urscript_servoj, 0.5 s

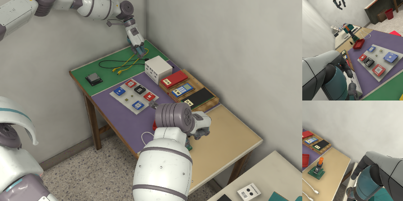R joints 44 74 -26 126 -121 77 -137, 579 -381 343, 0 0 -100, 100 0 0, 13, tips 21 34 153, 23 82 154, 9 54 93. L joints 99 37 -124 49 -18 63 70, 817 324 132, 10 -9 -99, 3 100 -9, 7, tips 24 -38 133, 27 -77 135, 8 -54 93. Torso joints 552. Base. Camera 87 -815 1234, 40 55 -74, 82 -58 1
servoj([0.7638, 1.2977, -0.4488, 2.1963, -2.1093, 1.3372, -2.3978]) # right
rq_move(227) # right
set_thumb([0.021, 0.034, 0.153]) # right
set_index([0.023, 0.082, 0.154]) # right
set_middle([0.009, 0.054, 0.093]) # right
servoj([1.7279, 0.6385, -2.1714, 0.8502, -0.3160, 1.0987, 1.2284]) # left
rq_move(240) # left
set_thumb([0.024, -0.038, 0.133]) # left
set_index([0.027, -0.077, 0.135]) # left
set_middle([0.008, -0.054, 0.093]) # left
set_torso([0.552])
set_base([0.000, 0.000, 0.0000])

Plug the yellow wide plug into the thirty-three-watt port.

rq_move(228) # right
set_thumb([0.022, 0.034, 0.153]) # right
set_index([0.023, 0.082, 0.155]) # right
servoj([1.7568, 0.6333, -2.2285, 0.8068, -0.3749, 1.2054, 1.2768]) # left
rq_move(241) # left
set_index([0.027, -0.078, 0.135]) # left
set_base([0.000, 0.000, -0.0002])
